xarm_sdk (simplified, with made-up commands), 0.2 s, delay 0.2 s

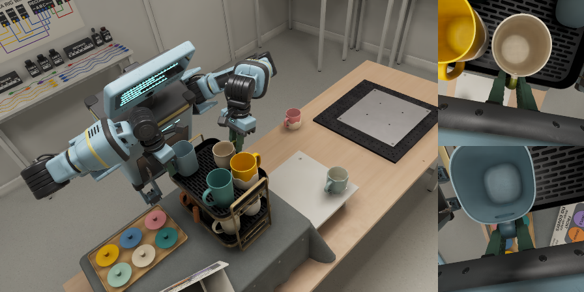R 390 -113 492, 0 9 -100, 100 2 0, 17. L 476 96 489, 0 -26 -97, -100 -1 1, 19. Base. Camera 1089 -352 1237, -61 38 -69, 65 74 -16
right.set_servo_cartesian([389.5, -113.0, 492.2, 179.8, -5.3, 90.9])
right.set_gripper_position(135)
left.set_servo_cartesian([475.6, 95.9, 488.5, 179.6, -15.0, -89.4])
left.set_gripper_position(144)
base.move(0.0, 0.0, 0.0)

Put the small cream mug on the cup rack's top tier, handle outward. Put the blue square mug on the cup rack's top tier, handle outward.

right.set_servo_cartesian([389.6, -111.5, 479.0, 179.8, -5.5, 91.0])
right.set_gripper_position(4)
left.set_servo_cartesian([475.7, 94.0, 474.5, 179.6, -15.1, -89.4])
left.set_gripper_position(1)
base.move(-0.1, 0.2, 0.0)
